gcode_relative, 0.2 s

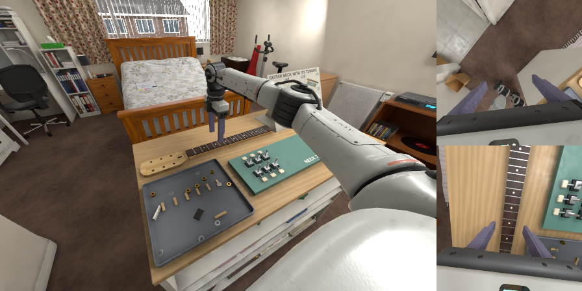R 627 -346 80, 0 0 -100, -99 10 0, 78. L 439 322 202, 0 0 -100, 74 -68 0, 128. Base. Camera 142 -46 466, 66 -42 -62, -54 -84 0

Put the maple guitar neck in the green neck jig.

T1 G91 G1 X-0.3 Y0.2 Z-27.5
